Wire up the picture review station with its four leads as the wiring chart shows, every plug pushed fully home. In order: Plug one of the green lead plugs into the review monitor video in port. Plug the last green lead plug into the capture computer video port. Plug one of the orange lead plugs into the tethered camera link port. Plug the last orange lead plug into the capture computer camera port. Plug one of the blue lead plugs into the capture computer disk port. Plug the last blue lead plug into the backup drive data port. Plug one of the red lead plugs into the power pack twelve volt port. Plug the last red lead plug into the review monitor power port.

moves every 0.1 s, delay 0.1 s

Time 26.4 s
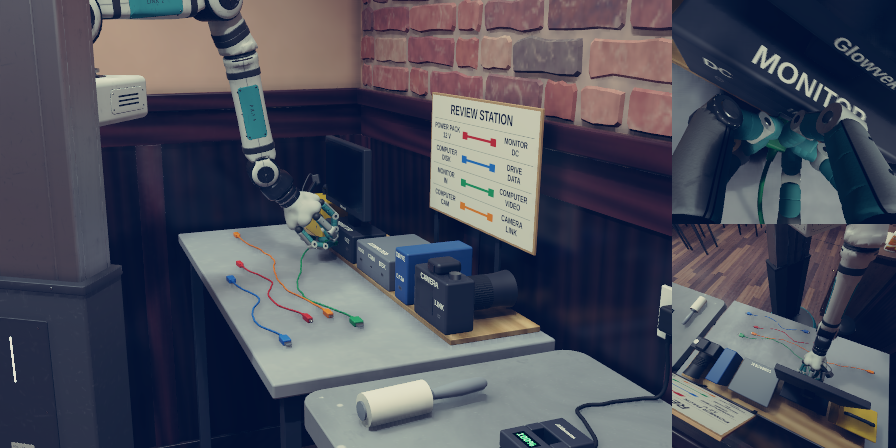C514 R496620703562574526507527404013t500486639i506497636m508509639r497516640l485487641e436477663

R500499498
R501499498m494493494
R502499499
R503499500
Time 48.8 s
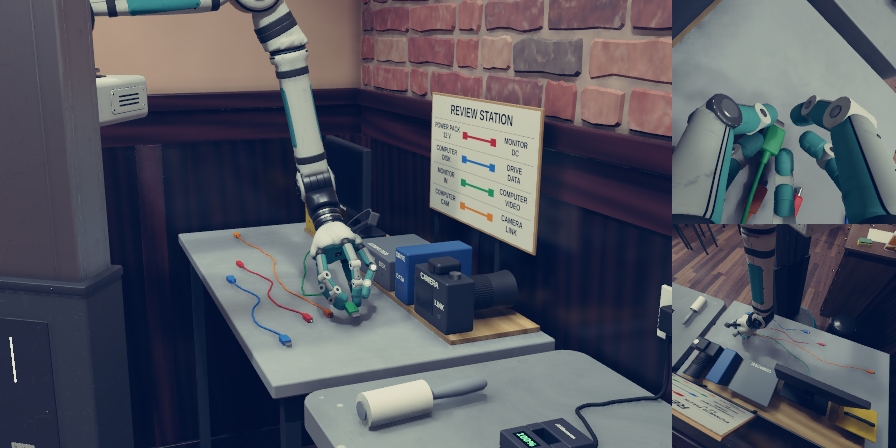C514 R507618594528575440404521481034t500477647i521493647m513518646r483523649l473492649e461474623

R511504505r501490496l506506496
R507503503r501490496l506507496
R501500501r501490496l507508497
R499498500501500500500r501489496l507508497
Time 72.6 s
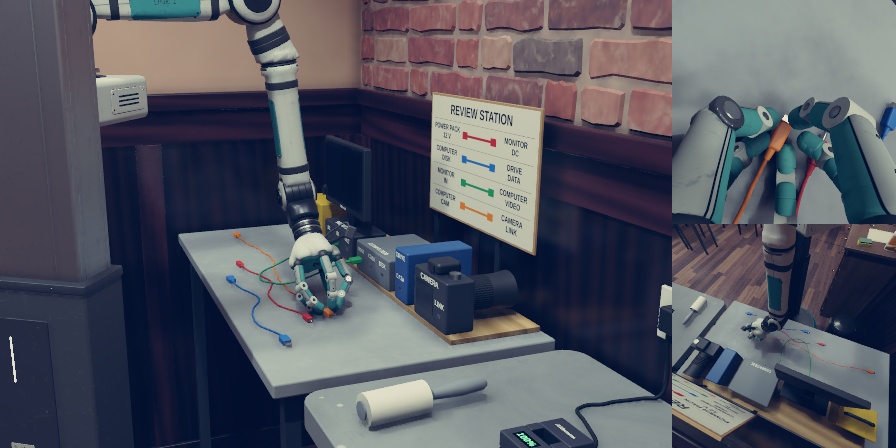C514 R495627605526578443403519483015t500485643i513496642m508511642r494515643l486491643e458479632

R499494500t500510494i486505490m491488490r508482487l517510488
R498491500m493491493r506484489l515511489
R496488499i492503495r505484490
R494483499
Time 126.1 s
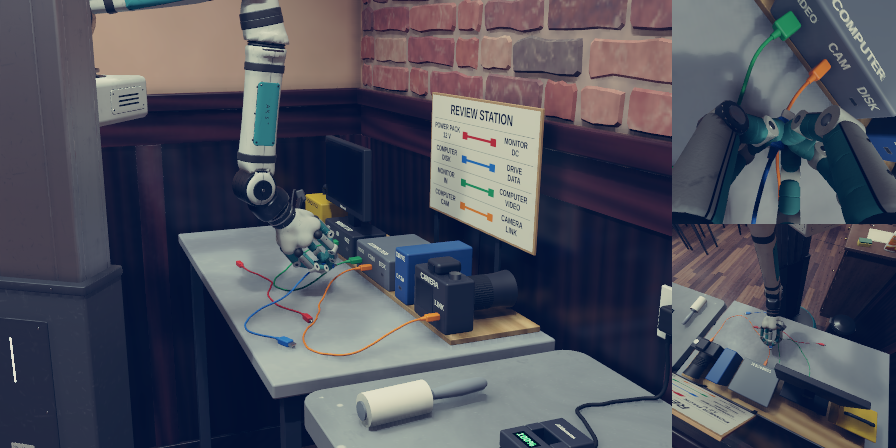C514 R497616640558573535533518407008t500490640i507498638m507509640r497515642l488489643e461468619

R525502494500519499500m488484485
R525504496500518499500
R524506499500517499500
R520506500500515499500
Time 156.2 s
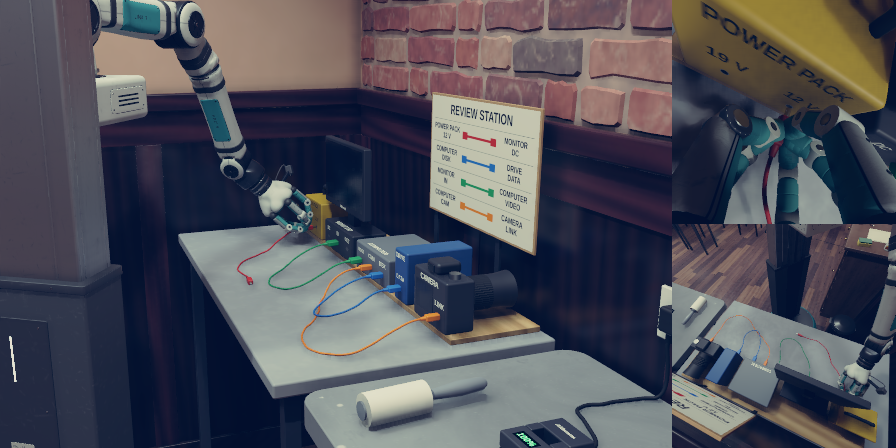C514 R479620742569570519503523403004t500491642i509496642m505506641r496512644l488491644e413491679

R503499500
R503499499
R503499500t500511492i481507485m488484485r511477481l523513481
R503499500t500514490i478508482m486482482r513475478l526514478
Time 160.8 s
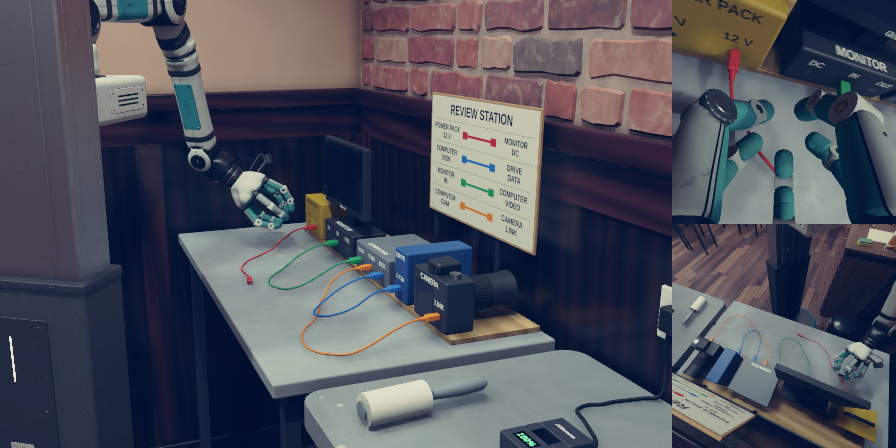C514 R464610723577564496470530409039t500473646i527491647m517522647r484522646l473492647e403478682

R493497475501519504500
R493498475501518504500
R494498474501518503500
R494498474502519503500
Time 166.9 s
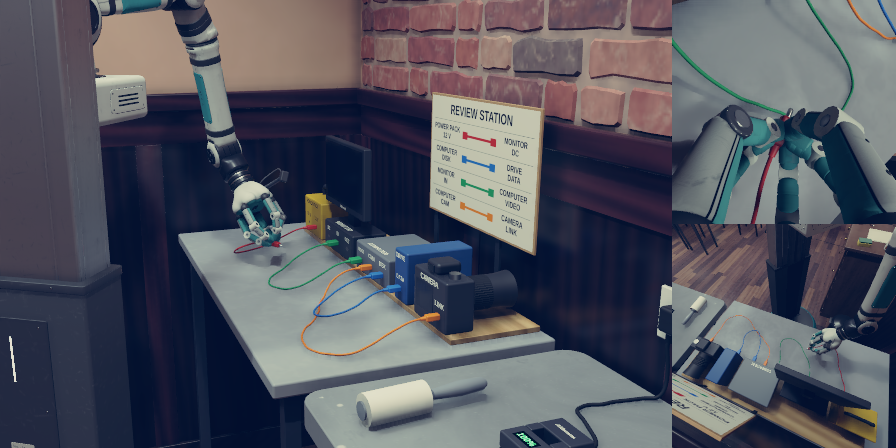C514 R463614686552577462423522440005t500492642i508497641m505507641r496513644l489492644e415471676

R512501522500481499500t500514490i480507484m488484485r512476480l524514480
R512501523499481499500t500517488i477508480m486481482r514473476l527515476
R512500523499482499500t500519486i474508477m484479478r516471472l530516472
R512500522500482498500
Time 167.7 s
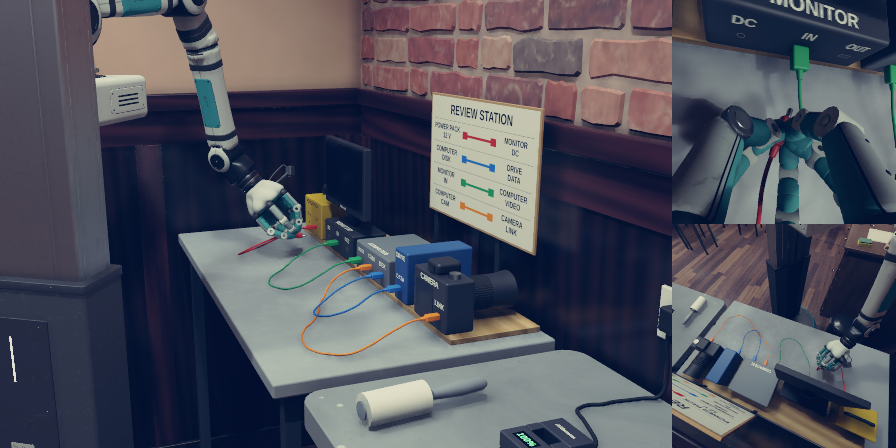C514 R475615708567574495468522408004t500492642i508498641m505507641r497513644l489492644e416474676

R515504519500482499500t500519486i474508477m484479478r516471472l530516472
R516506516500482499500
R516506514500483499500r515471472
R514506510500487499500
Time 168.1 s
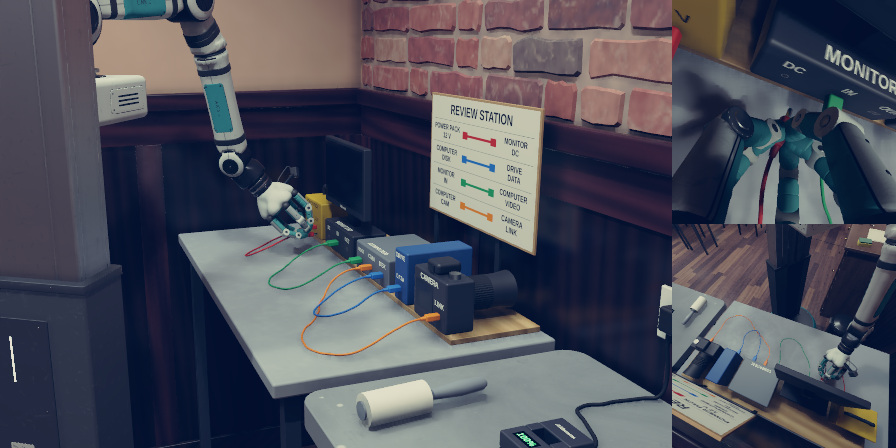C514 R482618716567573512494521402004t500492642i508498641m505507641r497513644l489492644e420478674

R510504506500491499500
R505501503500495499500t500516488i477507480m486481481r514473476l527515476
Rt500511492i483505487m490486488r510478483l521512483
Ri483505488m490487489r509479484l520512484
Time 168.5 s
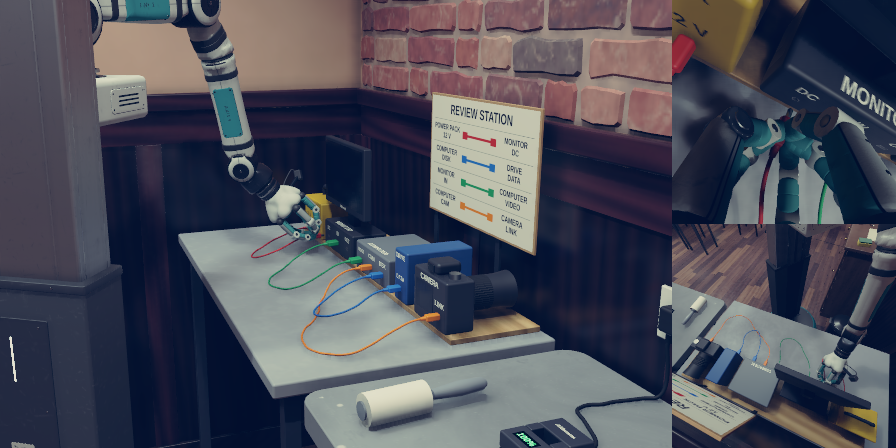C514 R484619718567572517503521402004t500492642i508498641m505507641r497513644l489492644e422480674

hold
Ri483505487m490486488r510478483l521512483
R502500498501499500500
R505501498501498500500
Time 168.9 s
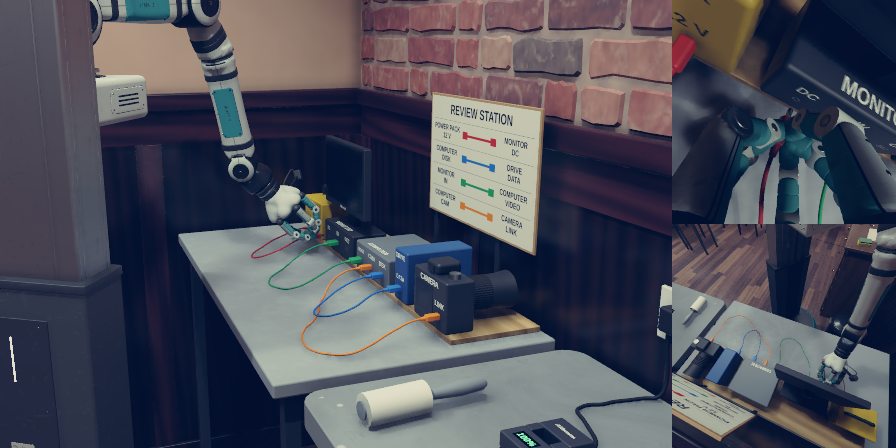C514 R485619718567572518503521402004t500492642i509497641m505507641r497513644l489492644e423480673

R505501498501498500500
R504500499
R504500500501499500500
R503499501
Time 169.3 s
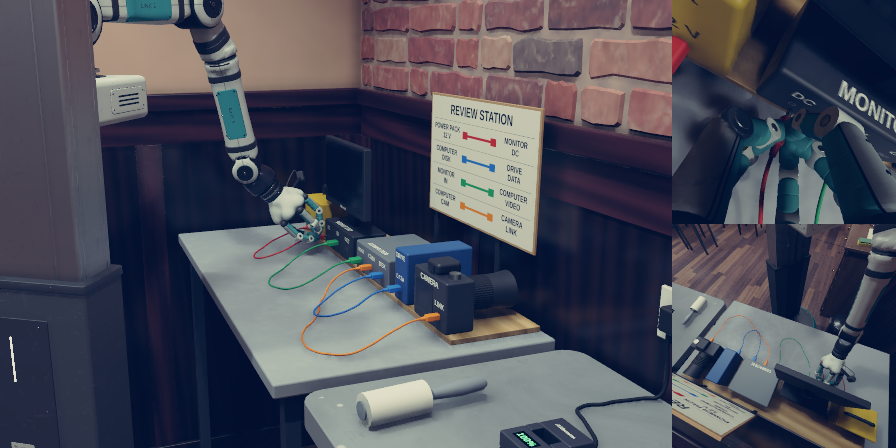C514 R487620718566572520505523403004t500492642i509497641m505507641r497513644l489492644e424481672

R502499500
R502499500
R503499500
R503498500
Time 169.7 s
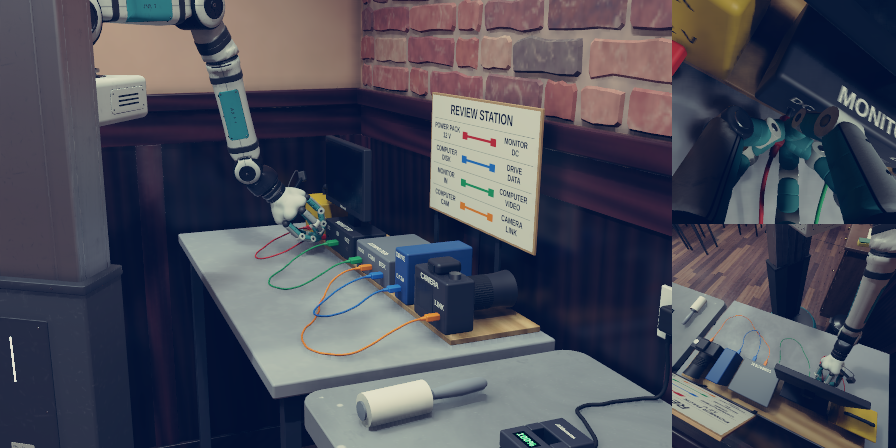C514 R488620719566572521506523403004t500492642i509497641m505507641r497513644l489492644e425481672

R503499501t500513491i481506485m489485486r511477481l523513481
R503499501t500515489i478507482m487482483r513474478l526514478
Rt500517487i475508478m485480480r515472474l528515474
R502499500500500500500t500518486i474508477m484478478r516471472l530516472
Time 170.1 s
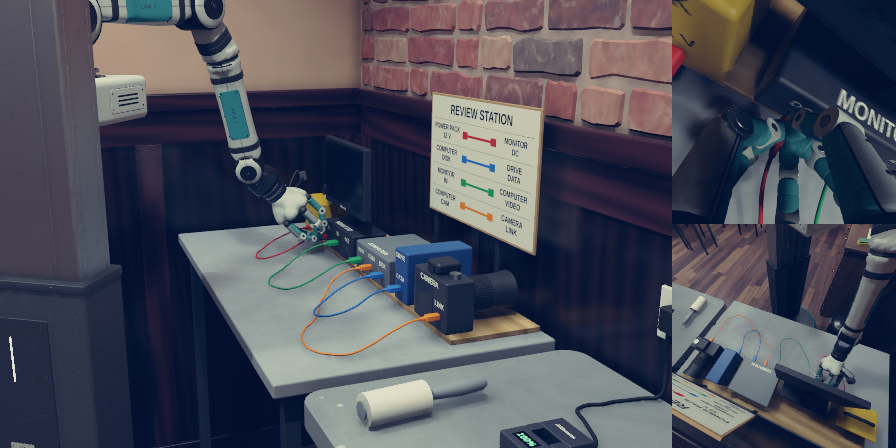C514 R488620719566572521506523403004t500492642i508498641m505507641r497513644l489492644e425481672

hold
hold
hold
R501499499502500496500
R500499499503500492500
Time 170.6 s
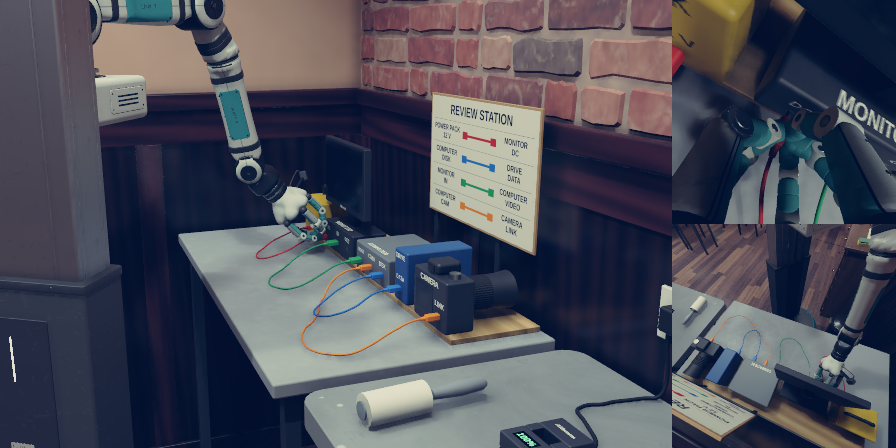C514 R488620719568571521506523403004t500492642i508498641m505507641r497513644l489492644e425482672

R499500499504500490500r515471472
R499499499504500490500t500517487i476508479m485480480r514472475l528515475
R501499500502500493500t500516488i477507480m486481481r513473476l527515476
R504498501
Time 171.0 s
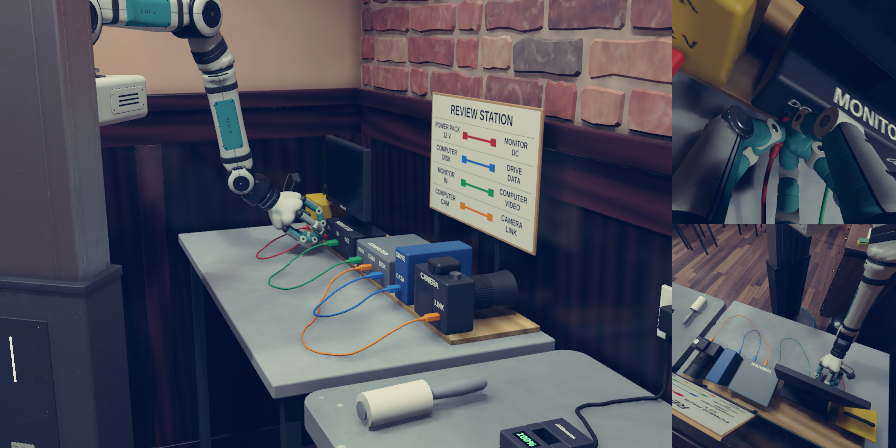C514 R488620719576561524509526404004t500493642i508498641m505507640r497513644l489492644e423486674

R506498501t500518486i474508477m485479478r515471472l530516472
R507498501
R508498502
R509498503
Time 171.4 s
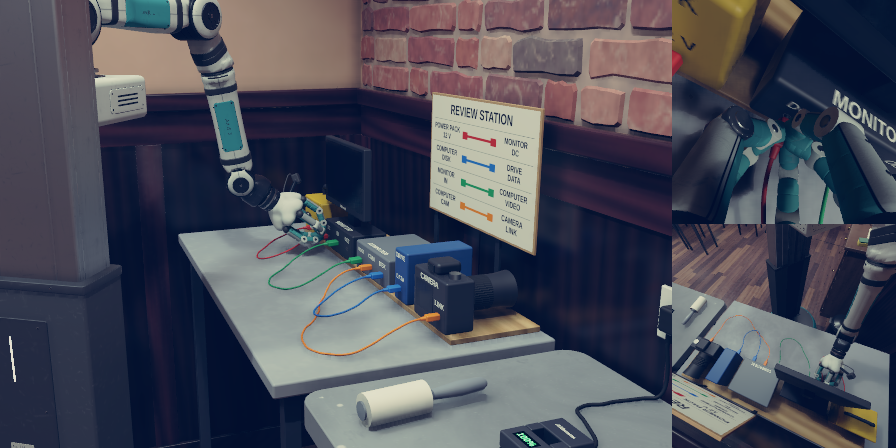C514 R489620719576560524510526404003t500493641i508498641m505507640r497513644l489492644e423487673

hold
hold
R504499501t500510493i484505489m491487490r509482487l518510487
R503499500t500501499i498501499m499499499r501498499l502501499
Rt500499500i501500500m500501500r500501500l499500500
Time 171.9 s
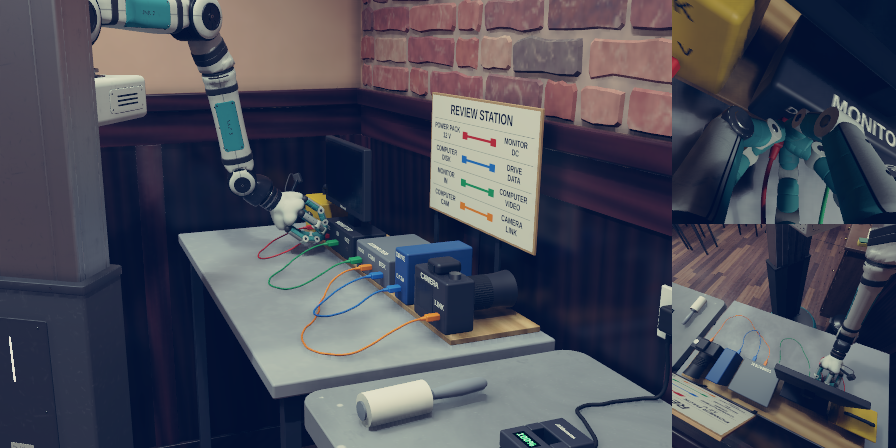C514 R490620720576560524510526404005t500492642i509497642m505507641r496514644l488492644e423487673

R502500499
R500500498t500500499m500500499r500499499
R498499498i500500499m500500499r500499499l500500499
R497499498t500497499i503499499m502502500r498501499l497499499
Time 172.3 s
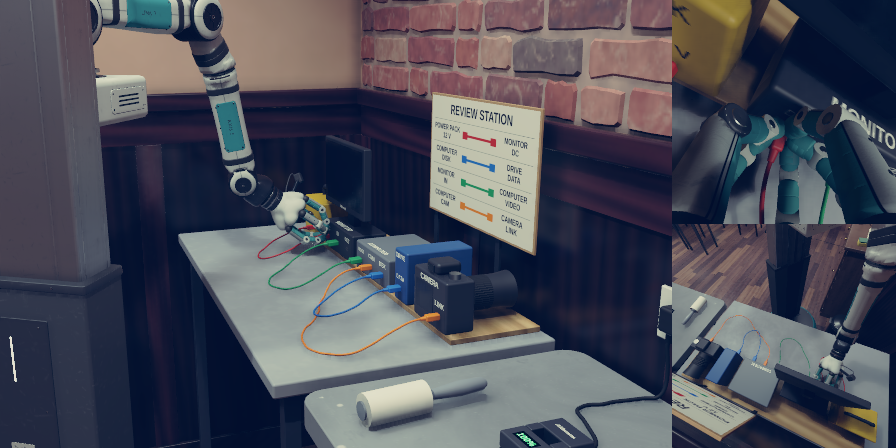C514 R490620720576560524510526404010t500489643i511497642m506509641r495516645l486490645e423487673

R496499497t500489502i510497502m507509503r493505501l491500501
R496498497t500486503i513496503m509512504r491507501l489500501
R496497498t500487503i512496504m508510504r492506502l490501502
R494496497t500492502m505506503r495504501
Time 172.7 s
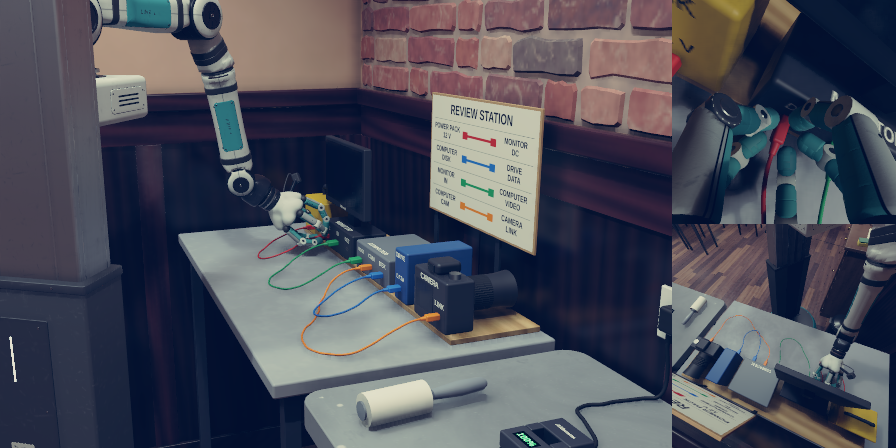C514 R488619719576560524510526404034t500476645i523493645m514520645r486522646l476491645e423486674

R491495496i504498502r497502501
R488492495i502499501m501502501
R487490495
R491492497r499500500
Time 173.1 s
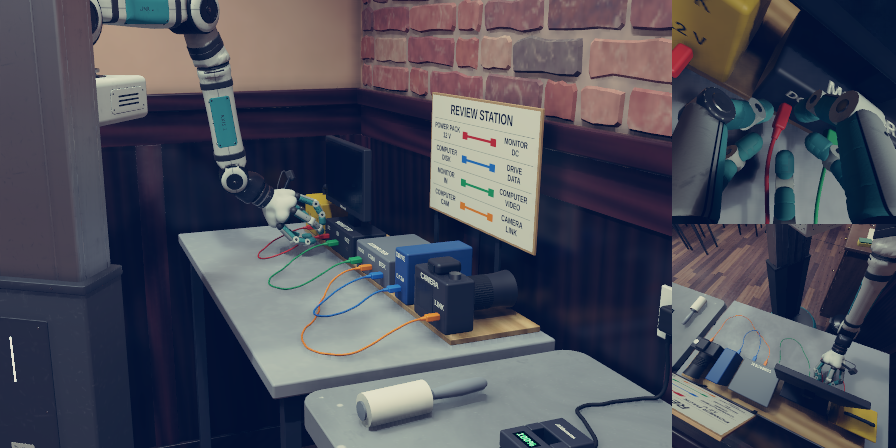C514 R484616717576560524510526404041t500472646i526491646m516522646r484523646l474491646e421482675

R497497498i501500500
hold
hold
R491490496t500497500i502499500m502502500r499502500l497499500
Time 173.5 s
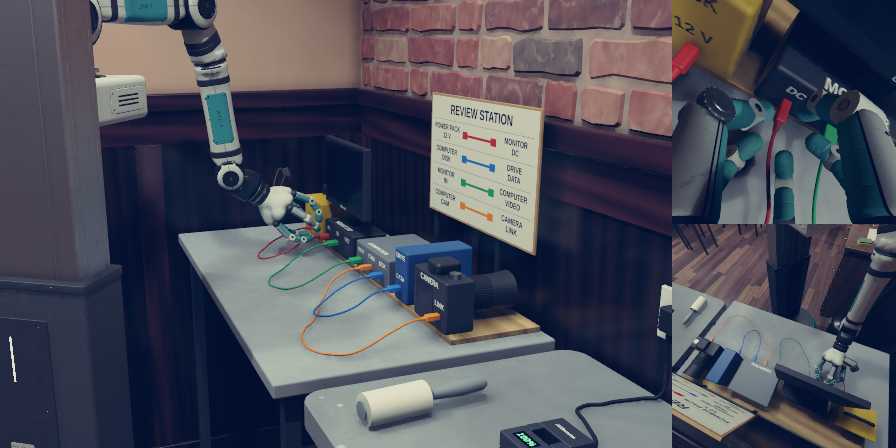C514 R483616717576560524510526404041t500472646i527491646m516523646r483523646l474491646e420481675

R482479493t500494500i506498500m504505500r497505500l494498500
R479469492t500491500i509497500m505507500r495507500l491497500
R480462491500500501500t500490500i510497500m506509500r493509500l490497500
R484455493499499501500t500489500i511496500m507509500r493509500l489497500
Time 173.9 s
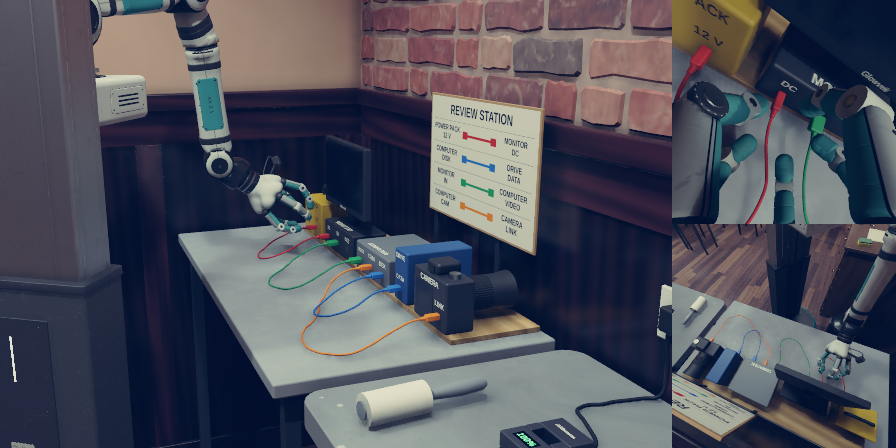C514 R476606714576560524510527404055t500464646i534489646m520528646r480528646l467489646e417472675

R488450495499498501500m505507500
R490448496499498502500
R491449495498499502500
R491452495498499502500
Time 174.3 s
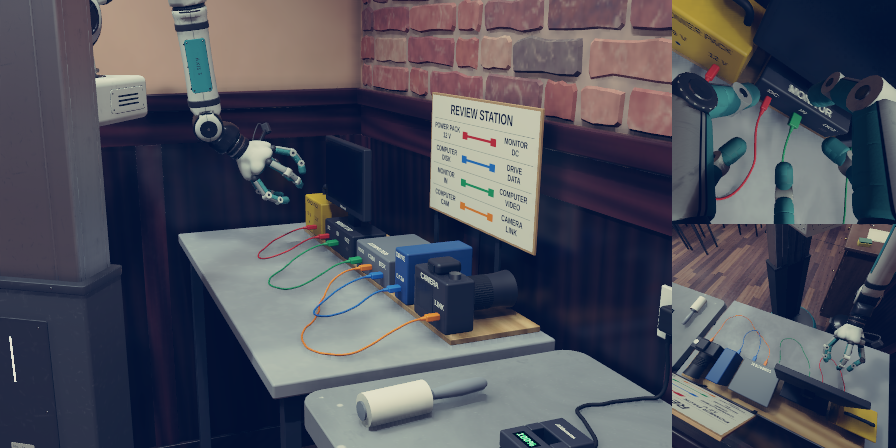C514 R470582712574563525512525404074t500455646i543486646m526536646r474536646l458486646e410445668

R492457496
R494466497499499501500
R496476498
R499487499
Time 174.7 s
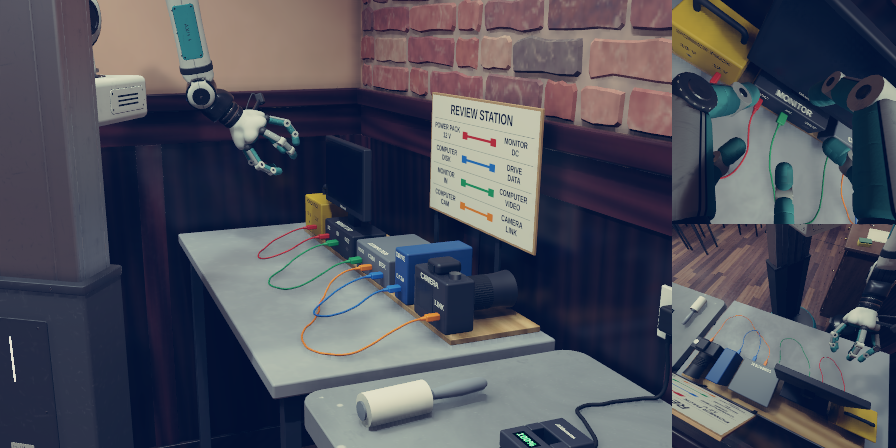C514 R467567711572564526513524404074t500455646i543486646m526536646r474536646l458486646e405432660

hold
R500500499
hold
hold
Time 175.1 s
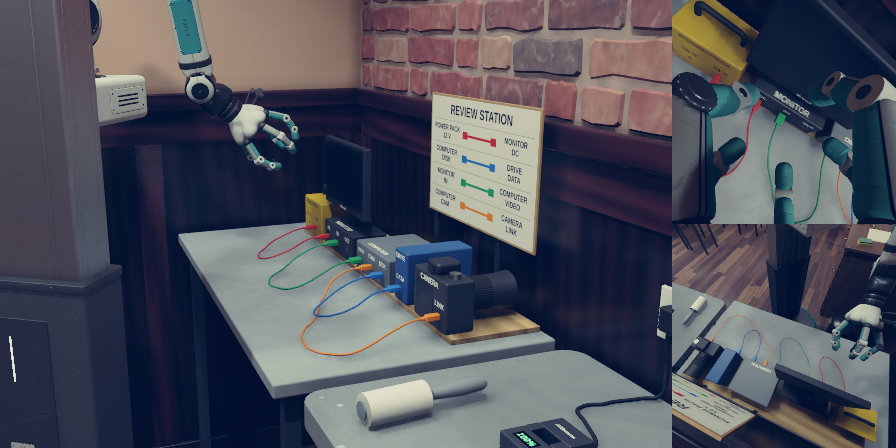C514 R466566711572564526513524404074t500455646i543486646m526536646r474536646l458486646e405431660

hold
hold
hold
hold
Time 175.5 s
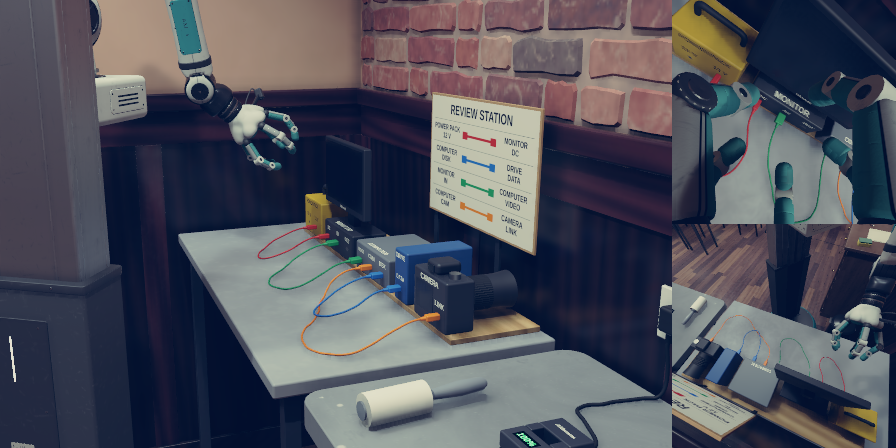C514 R466566711572564525513524404074t500455646i543486646m526536646r474536646l458486646e405431660

hold
hold
hold
hold
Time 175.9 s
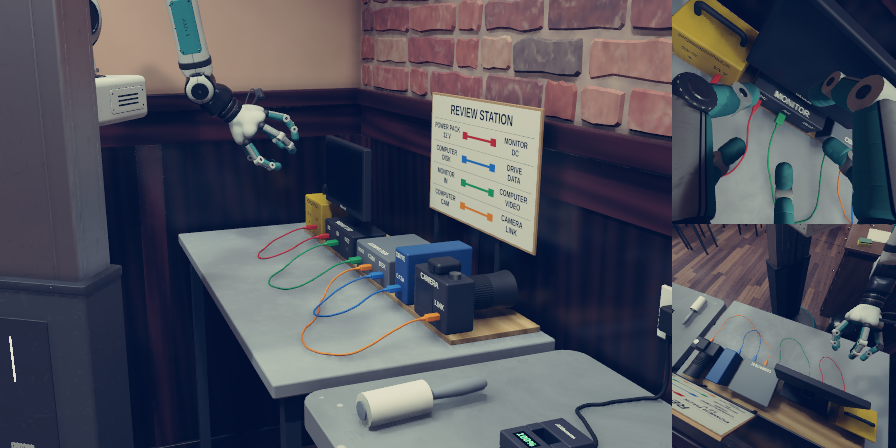C514 R466566711572564525513524404074t500455646i543486646m526536646r474536646l458486646e405431660

done
